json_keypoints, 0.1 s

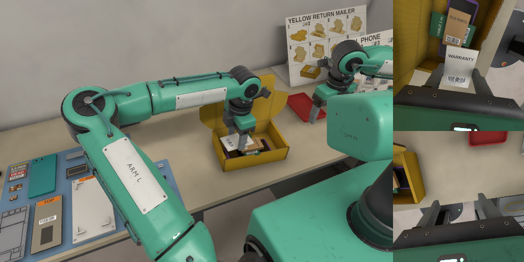R 414 -292 138, 0 0 -100, 0 -100 0, 82. L 458 2 111, -1 1 -100, -100 2 1, 59. Base. Camera -8 302 687, 67 -24 -70, -37 -93 -3
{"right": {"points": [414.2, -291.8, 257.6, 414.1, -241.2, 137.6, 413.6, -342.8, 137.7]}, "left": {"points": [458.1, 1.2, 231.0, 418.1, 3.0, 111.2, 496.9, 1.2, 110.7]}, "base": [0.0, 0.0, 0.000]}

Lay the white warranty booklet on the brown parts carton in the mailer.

{"right": {"points": [414.1, -291.9, 258.0, 414.0, -241.2, 137.9, 413.6, -342.8, 138.1]}, "left": {"points": [473.5, -58.1, 232.1, 439.1, -53.1, 112.1, 507.6, -62.5, 112.0]}}
